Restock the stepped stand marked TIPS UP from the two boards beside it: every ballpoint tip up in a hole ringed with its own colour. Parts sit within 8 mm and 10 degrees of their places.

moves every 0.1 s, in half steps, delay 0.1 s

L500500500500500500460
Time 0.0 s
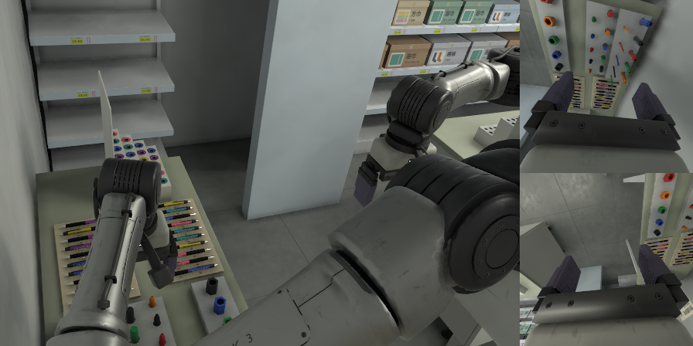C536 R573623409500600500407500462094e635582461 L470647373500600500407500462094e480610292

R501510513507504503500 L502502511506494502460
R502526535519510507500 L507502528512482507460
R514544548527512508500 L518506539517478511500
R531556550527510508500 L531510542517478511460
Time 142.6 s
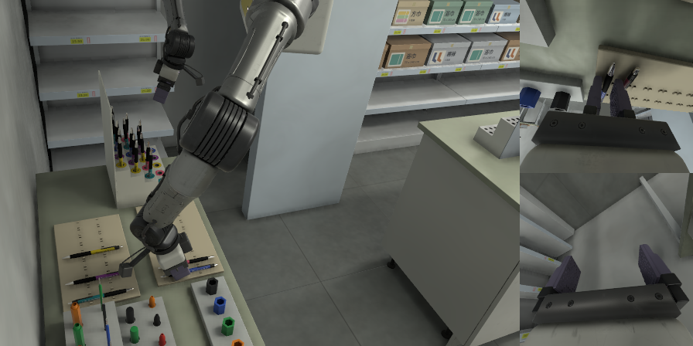C536 R443684596469595500499500400094e443599665 L482713435532594513462500592012e498597407

hold
hold
hold
L500492500
L500476500
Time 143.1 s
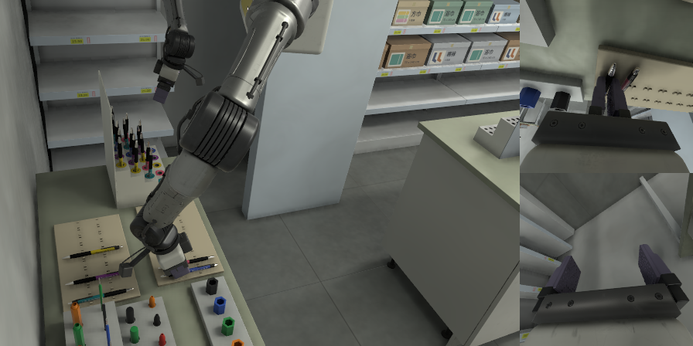C536 R443684596469595500499500400094e443599665 L482713435532594513462500592008e498597407

L499464508500500504500
L497458525498502510500
L493462548497506518500
L489468575498508529500
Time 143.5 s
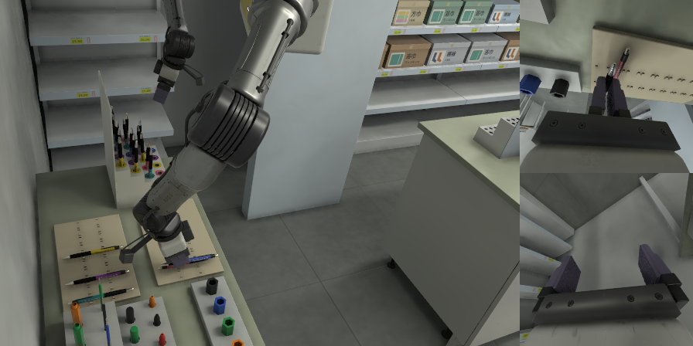C536 R443684596469595500499500400094e443599665 L481704440525596511464499593008e502591404

L486470595497508537500
L485470608495510541500
L481470613494512545500
L479470614494510545500
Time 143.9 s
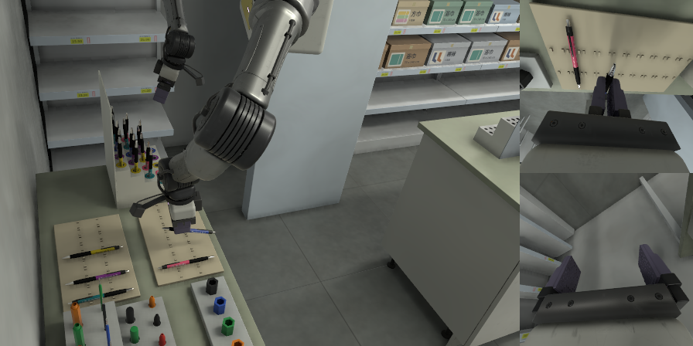C536 R444684596469595500499500400094e443599665 L479698459501600507471493596008e504593404

L476468615494510545500
L473466612494510545500
L469464612493510547500e462576550
L467466611493510547500e456580560
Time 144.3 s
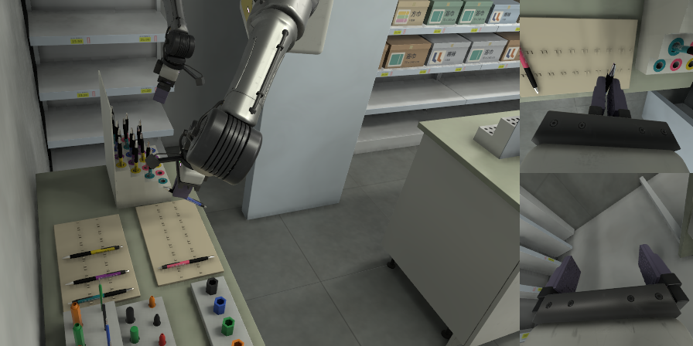C536 R444684596469595500499500400094e443599665 L473690487464593503483490598008e498610413

L463466610493510547500e456584573
L459466609491510546500
L454468607491510546500
L448470604493508547500
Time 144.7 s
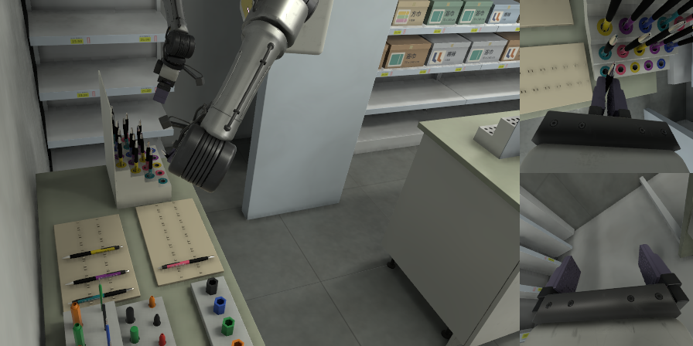C536 R444684596469595500499500400094e443599665 L465684508439579502492491599008e491623425

L444472603493508547500
L441474600491508548500e451546601
L442478592491508546500e454532596
L449486579494506538500e464522580
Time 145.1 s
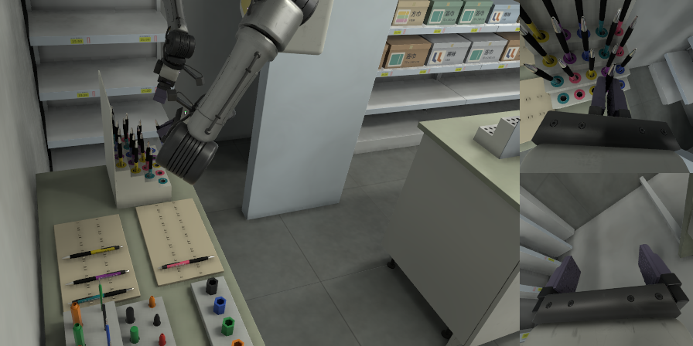C536 R444684596469595501499500400094e443599665 L453678530415553503501496600008e481636446

L463496559494506528500
L475502538495504519500
L487504519498502512500
L495504507
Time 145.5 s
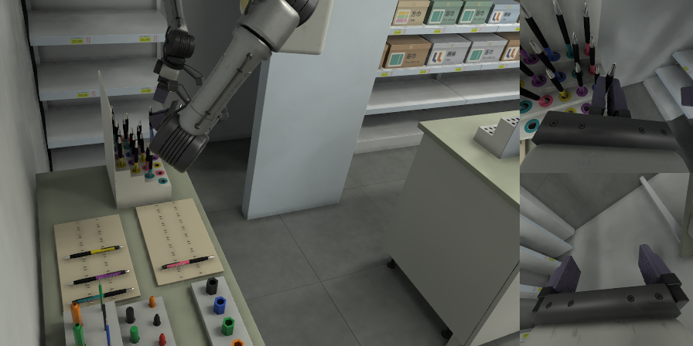C536 R443684596469595500499500400094e443599665 L446677541407535504504500600008e475640461

hold
hold
hold
L500510500
L500520500
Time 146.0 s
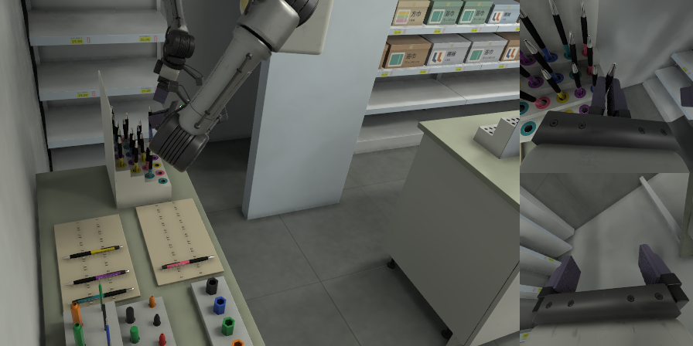C536 R443684596469595500499500400094e443599665 L445677541406535504504500600008e475640462

L500530500
L500538500
L500544500
L502544501501502498500
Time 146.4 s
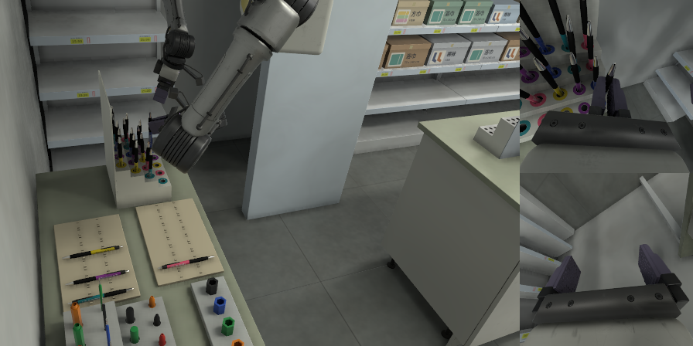C536 R443684596469595500499500400094e443599665 L445685541406534504504500600008e478642463

L502536501
L500526500
L500514500
hold
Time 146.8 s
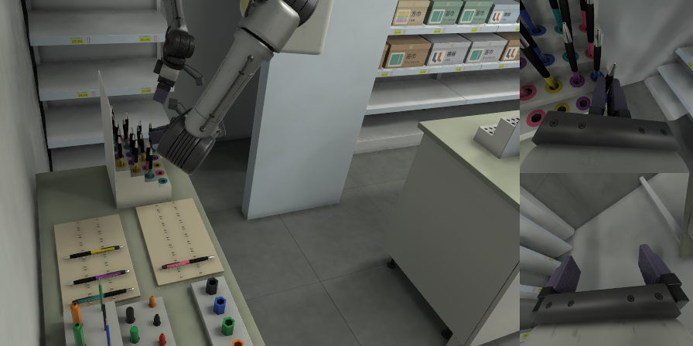C536 R444684596469595500499500400094e443599665 L445691541407535505505500600008e479644464

hold
hold
L498500499500500500510
L500500500500500500509
hold
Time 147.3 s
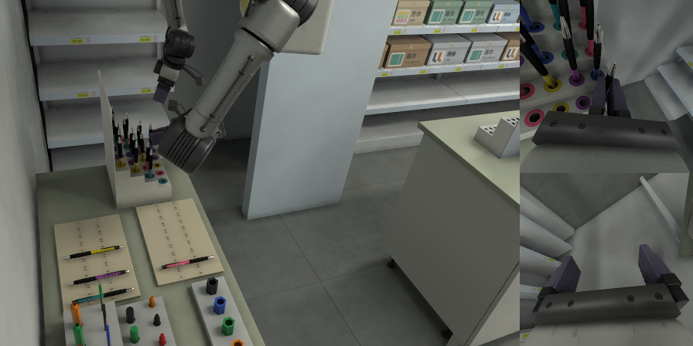C536 R443684596469595500499500400094e443599665 L445692541407535505505500600008e479644464

hold
L500500500
hold
L507500498
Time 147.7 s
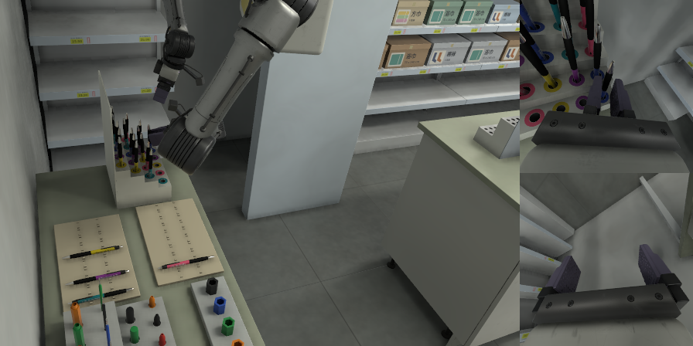C536 R443684596469595500499500400094e443599665 L445692541407535505505500600017e479644464

L523500496e504502500
L539502482501498496500
L544502463501496492500
L545504436502496484500
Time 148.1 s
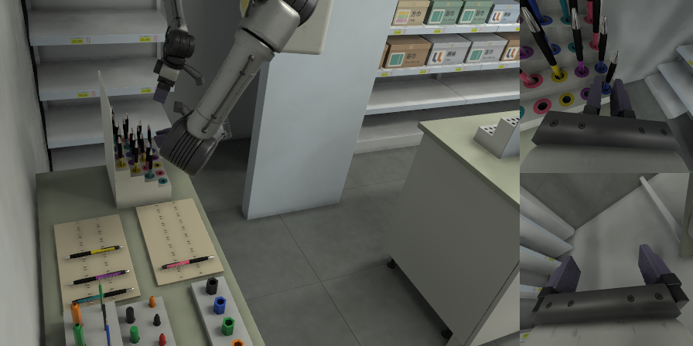C536 R443684596469595500499500400094e443599665 L452692537408538504504499600017e482644461

L542506409502494477500
L537506388502492473500e524460402
L530506379503490469500e524446396
L519506375505488470500e527436395
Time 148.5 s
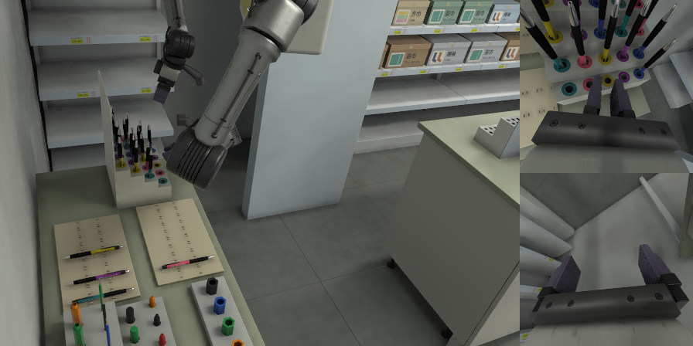C536 R444684596469595500499500400094e443599665 L460693518415553501499498600017e486639447

L511508374504488472500e526428401
L497510375503488474500
L484510377503488474500
L473512379505488474500
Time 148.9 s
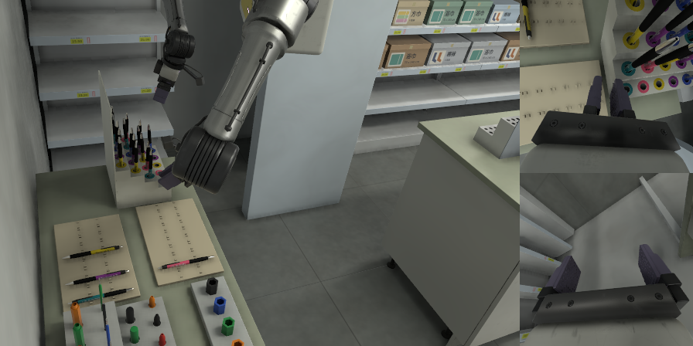C536 R444684596469595500499500400094e443599665 L461695488430572495488495599017e494620421

L463512382505488476500
L456514383504488478500e509428454
L453514386503488480500e502436467
L448514389501488479500
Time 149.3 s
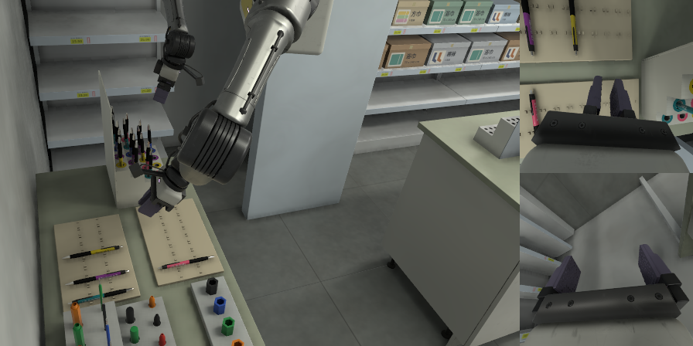C536 R443684596469595500499500400094e443599665 L452698463444582492478495597017e496604410

L445514390501486479500
L442514391503486480500
L442512391503486480500
L444514398501488481500
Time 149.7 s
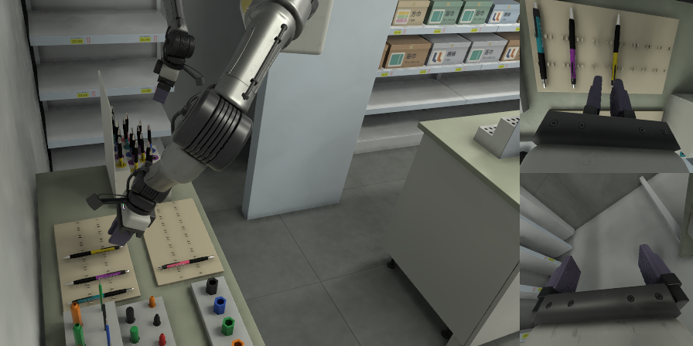C536 R444684596469595500499500400094e443599665 L439701439458590489468497595017e493595408

L450516411500488483500
L461518432500490487500
L476520455501494492500
L489518477
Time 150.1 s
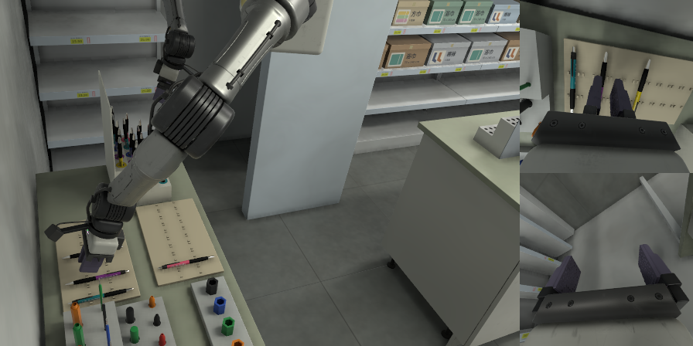C536 R443684596469595500499500400094e443599665 L431705423468594487462500592017e486593410

L496508492501498498500
hold
hold
hold
L500518504498500499500
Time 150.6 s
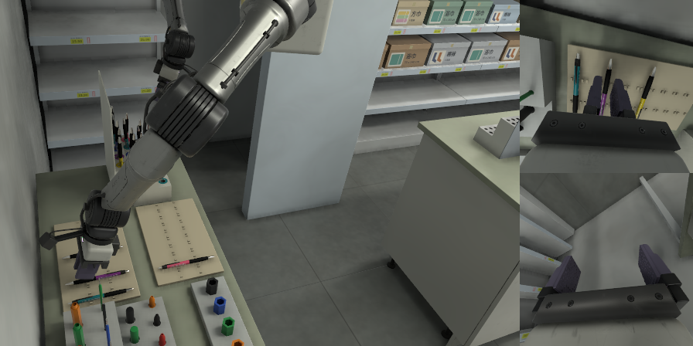C536 R443684596469595500499500400094e443599665 L430706422468594487461500592017e485594411

L500532506
L500534506
L499524502
L501512498
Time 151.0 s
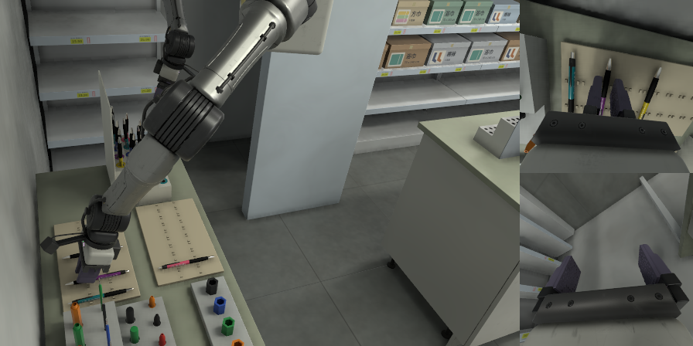C536 R443684596469595500499500400094e443599665 L430712423469594486461500592017e483599414

hold
hold
L500500500500500500483
hold
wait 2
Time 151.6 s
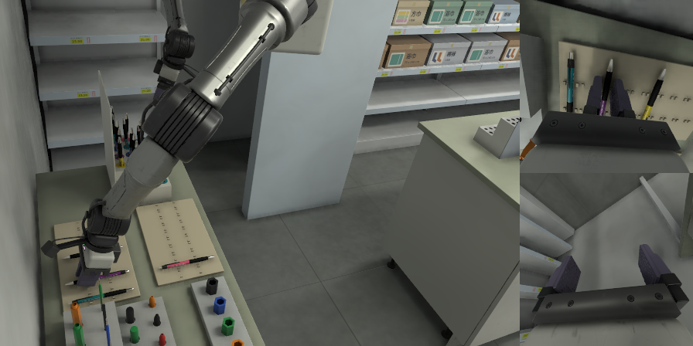C536 R443684596469595500499500400094e443599665 L430713423469594486461500592017e483599414

hold
hold
L500496500
L499482502
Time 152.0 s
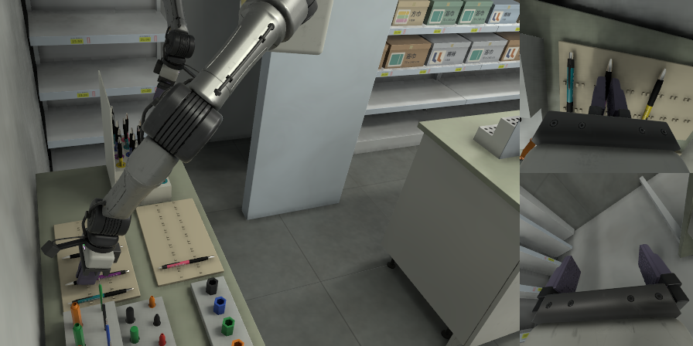C536 R443684596469595500499500400094e443599665 L430713423469594486461500592008e483599414

L502468505499500502500
L510460514497502507500
L520456531496504516500
L532456557494506528500
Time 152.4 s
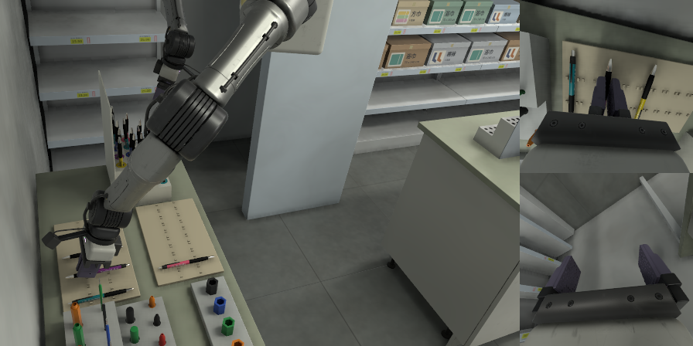C536 R443684596469595500499500400094e443599665 L431706426465592485462500592008e489595409

L540458577492508538500
L547458592491510546500
L548456599493510548500
L551456602492510550500
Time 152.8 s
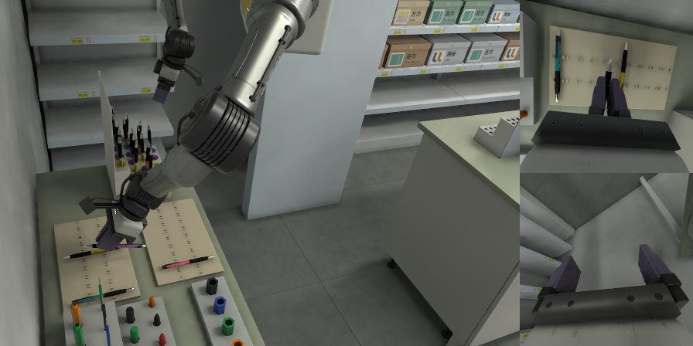C536 R443684596469595500499500400094e443599665 L439698440444581483467497594008e499598407

L551456604490510550500
L551456604491508548500e507558528
L550456606491508546500e499566536
L547458609491510548500e498576546
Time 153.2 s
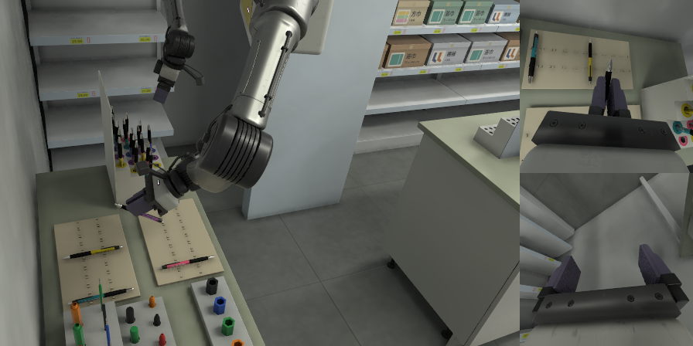C536 R444684596469595500499500400094e443599665 L451686464416551484477493597008e505612412

L543460612491510548500e494582557
L536462616491510548500e489584569
L525464621491512548500e483584579
L511472624491512546500
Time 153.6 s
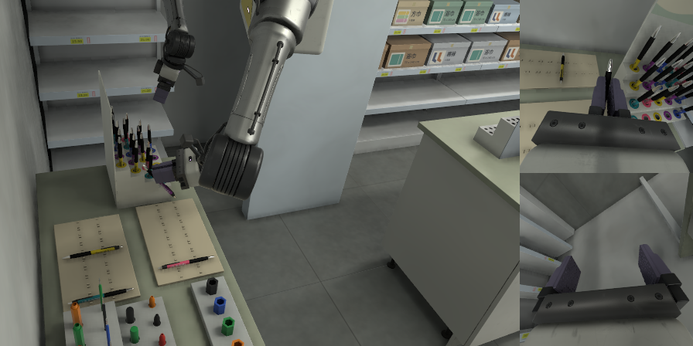C536 R443684596469595500499500400094e443599665 L459678488402518488486493599008e502629426

L494480624492512544500e489578592
L475486623493512542500e486568595
L463494621492514540500e469556600
L458500608494512534500e459540593
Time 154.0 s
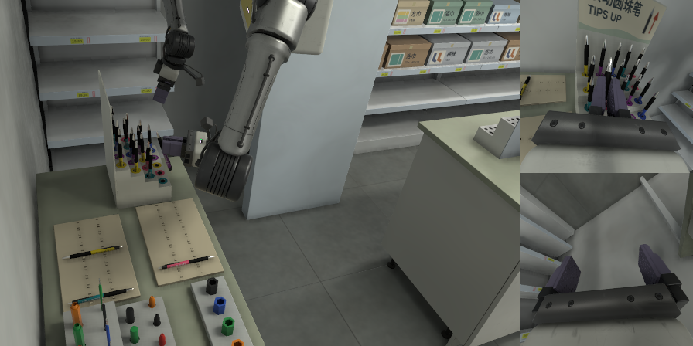C536 R444684596469595500499500400094e443599665 L457673514401485497497496600008e498644446

L459504587494510528500e461526582
L471510560496508518500e473516560
L482514536498506510500
L493510514
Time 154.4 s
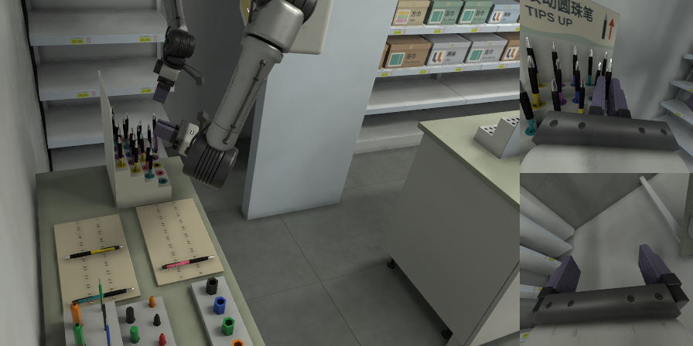C536 R443684596469595501499500400094e443599665 L450674531405468503504500600008e493648459

L499502504
hold
hold
L498510499
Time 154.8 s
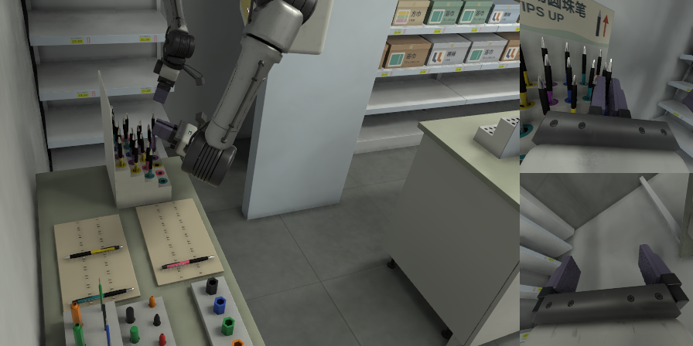C536 R444684596469595500499500400094e443599665 L449676533406466505505500600008e492648461

L498520499499500502500
L500530500
L502538501
L500544500
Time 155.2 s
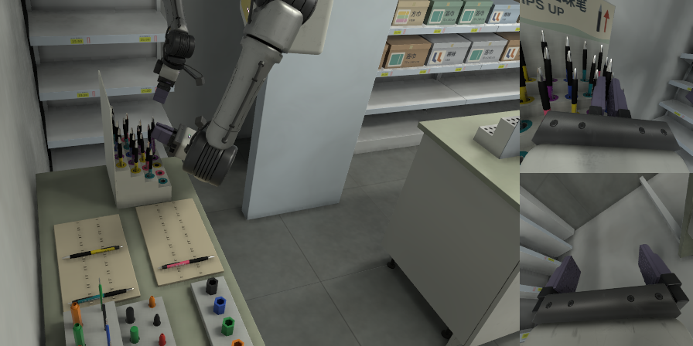C536 R443684596469595500499500400094e443599665 L449679532406465505505500600008e493649463

L500544500
L500538500
L500528500
L500514500
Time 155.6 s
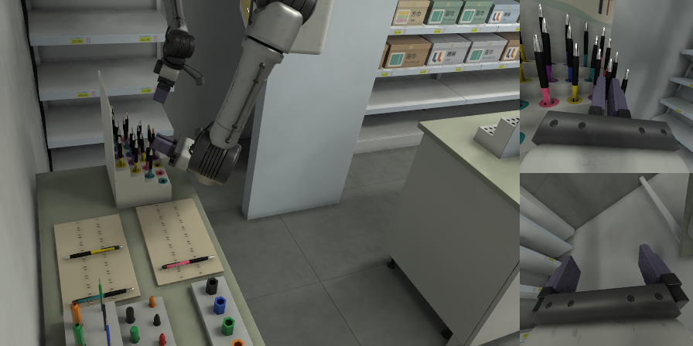C536 R443684596469595500499500400094e443599665 L449689532406465505505500600008e495652469

hold
hold
L500500500500498500510
L500500500500500500509
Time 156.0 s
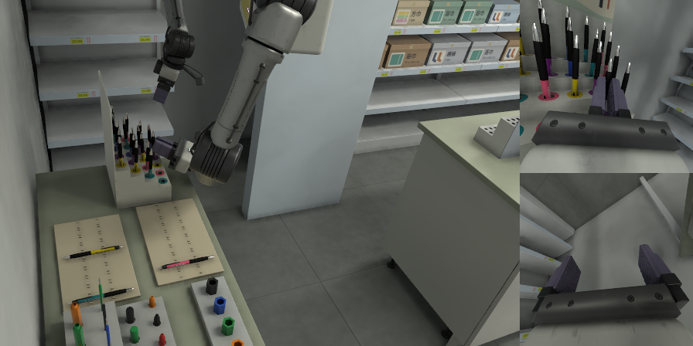C536 R443684596469595500499500400094e443599665 L449690532406465504504500600008e496652469

L500500500500500500500
hold
hold
hold
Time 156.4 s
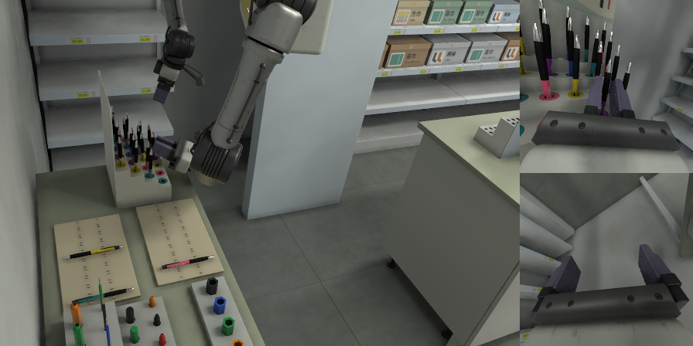C536 R443684596469595500499500400094e443599665 L449690532406465504504500600017e496652469

L502500501
L516500497
L531500492501500498500
L540498474502498490500e537502465
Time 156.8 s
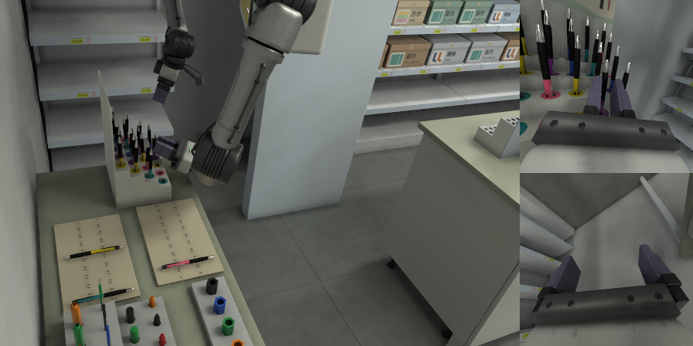C536 R443684596469595500499500400094e443599665 L452690532406466504504500600017e497653468

L538496455502494484500
L531494422505492474500
L523492400507490464500
L514492383507488458500e527448388
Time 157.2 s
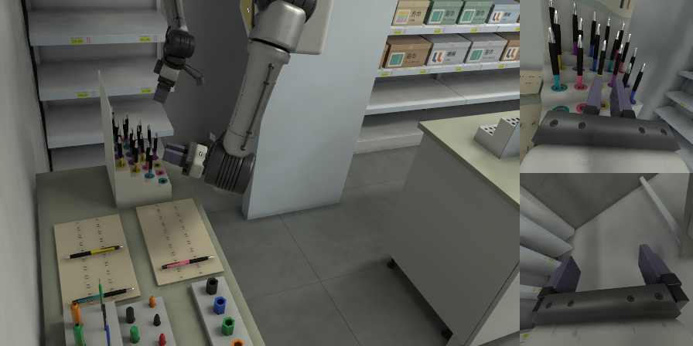C536 R443684596469595500499500400094e443599665 L459689517401485498498496600017e506649451

L507496379509488454500e520438390
L493504380509488452500e515430397
L479510383510488450500e510426405
L464514391510488450500e498424418
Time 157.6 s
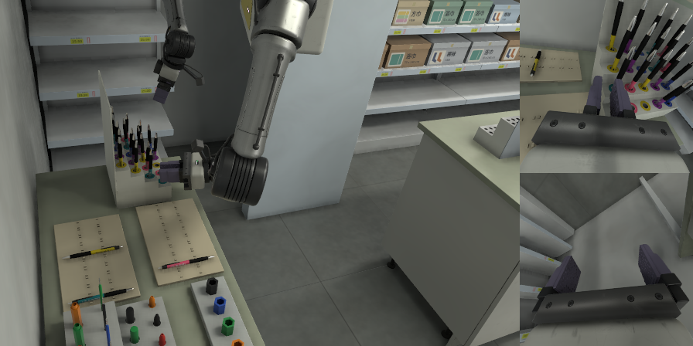C536 R444684596469595500499500400094e443599665 L459689494402516490489493599017e509638434

L452520395510488450500e490424430
L443524402511488448500e481428442
L437528406509490448500
L433528411509490448500
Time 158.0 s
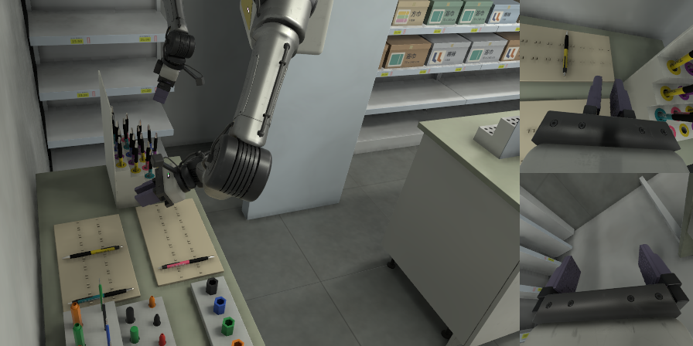C536 R444684596469595500499500400094e443599665 L448694472416552485477492597017e507622418

L432528413511490448500
L430530414511488447500
L432528419509488448500
L439526430509490452500
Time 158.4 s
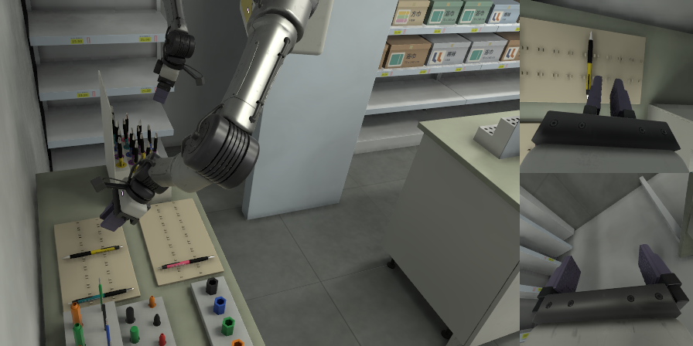C536 R444684596469595500499500400094e443599665 L433700453443581484467496594017e499610412

L451524443509492459500
L468524460507492470500
L481522478504494484500
L493514491501498492500
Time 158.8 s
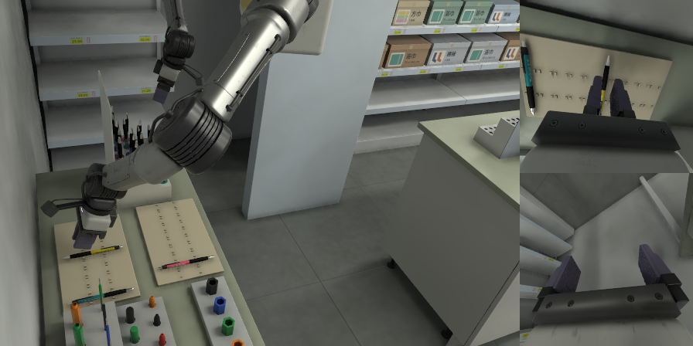C536 R443684596469595500499500400094e443599665 L422706441467594486461500592017e486605415

hold
L501500498
hold
hold
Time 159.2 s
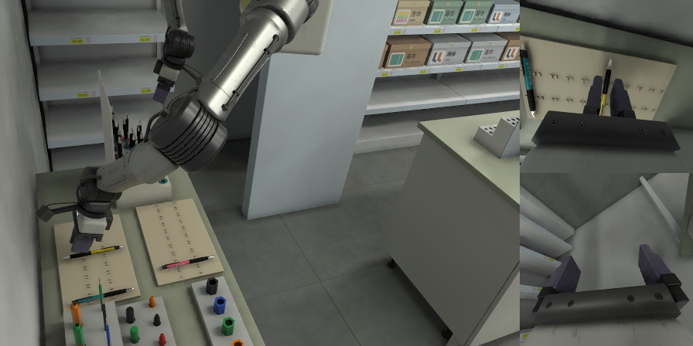C536 R443684596469595500499500400094e443599665 L422706441469594486461500592017e485605415

hold
L500518504500498500500
L500532506500496500500
L500532506
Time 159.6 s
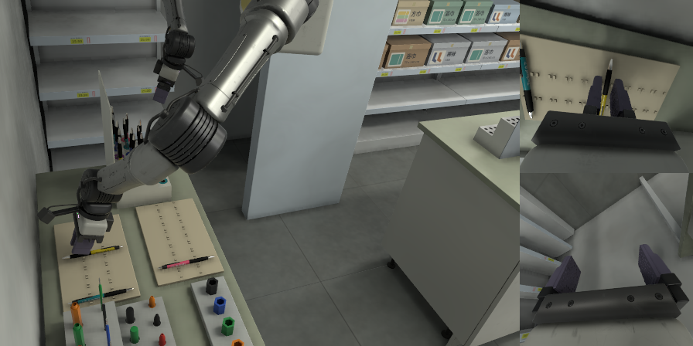C536 R443684596469595500499500400094e443599665 L422709441469594486460500592017e485606416

L499524502
hold
hold
hold
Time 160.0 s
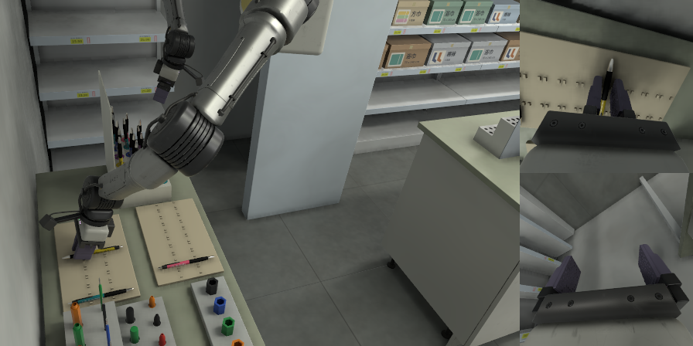C536 R443684596469595500499500400094e443599665 L422713442469594486459500591017e483610419

hold
L500500500500500500483
hold
hold
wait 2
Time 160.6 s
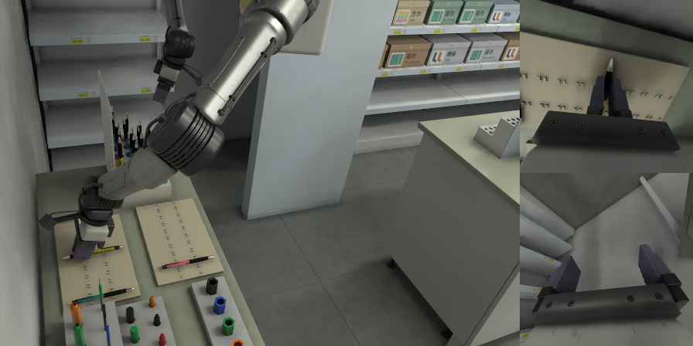C536 R443684596469595500499500400094e443599665 L422713442469594486459500591008e483609419

hold
L500492500
L499476502e500480489
L506462507500500506500
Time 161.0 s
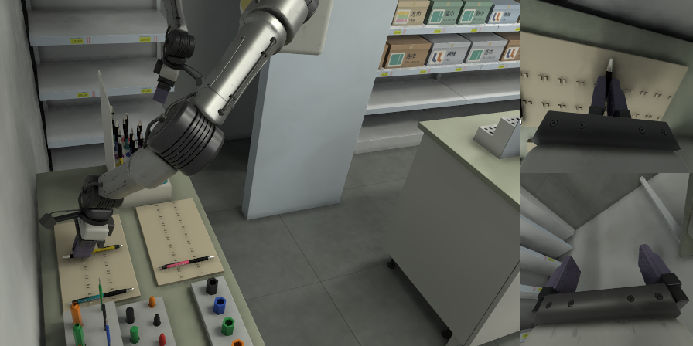C536 R444684596469595500499500400094e443599665 L422712442469594486459500591008e484609418

L515456516498502512500
L532458533494506521500
L545458551491508535500
L558458567490510545500
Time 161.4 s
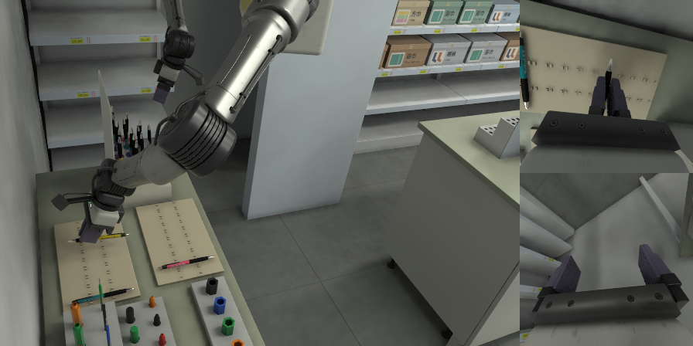C536 R443684596469595500499500400094e443599665 L428701449453587484463498593008e492606413

L564458575490510550500
L566454580491510552500
L566452580489510553500
L567454583489510553500
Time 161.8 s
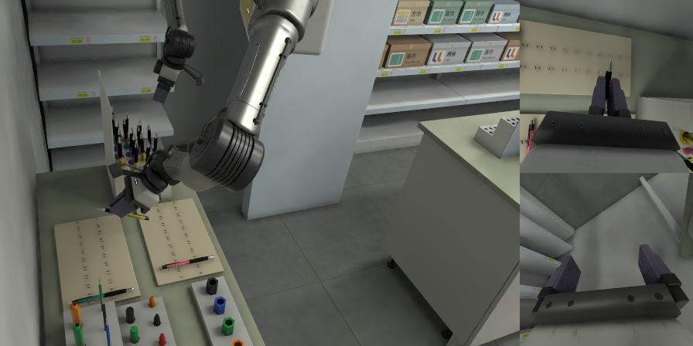C536 R443684596469595500499500400094e443599665 L442691465424562482472493596008e504614413

L566454586489510552500
L563454590489510552500e517560540
L559454593489510553500e511564551
L548458599488512555500e505570562
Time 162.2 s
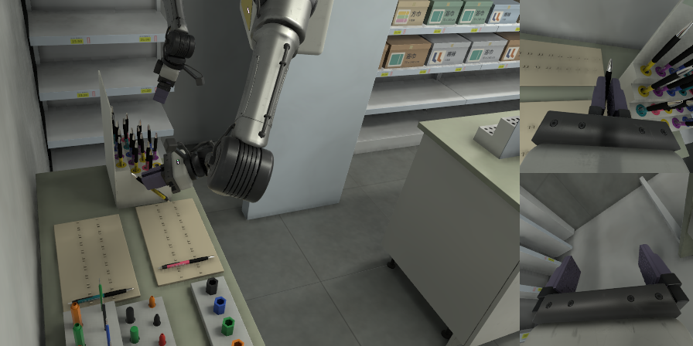C536 R443684596469595500499500400094e443599665 L456681484405528485482492598008e508626421

L536464605489512553500e497572571
L516472611489514553500e483570581
L493480615489516552500e469562589
L475490608491516546500e461550588
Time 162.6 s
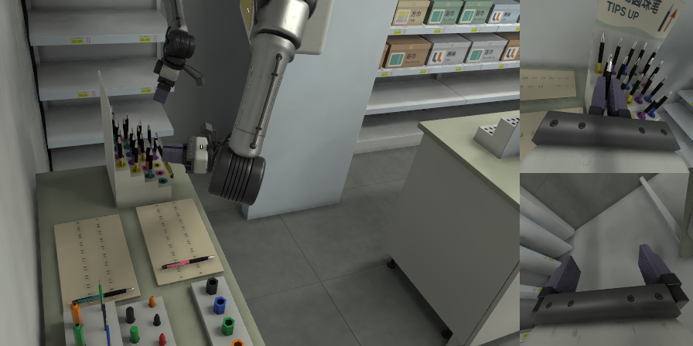C536 R444684596469595500499500400094e443599665 L459675507401488494495495600008e505641438

L465496594492514538500e458538578
L468504569494512528500e464526561
L477512545496508516500
L489512524497504507500
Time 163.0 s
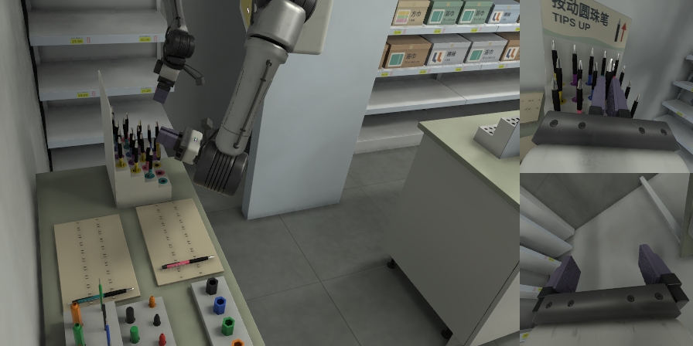C536 R443684596469595501499500400094e443599665 L453675523406467503504499600008e498647452

hold
L500502500
hold
hold
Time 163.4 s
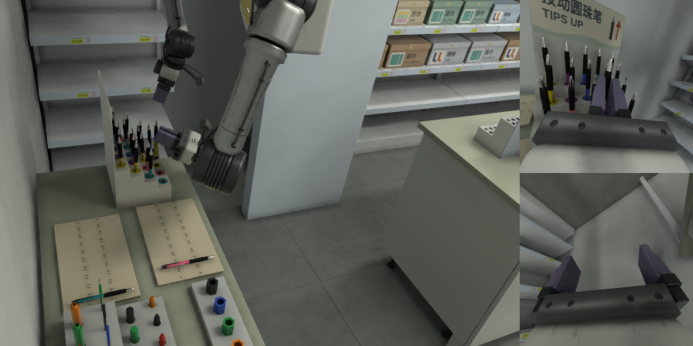C536 R443684596469595500499500400094e443599665 L453676524406466504504500600008e498647453

L500510500
L500520500
L500530500
L500536500
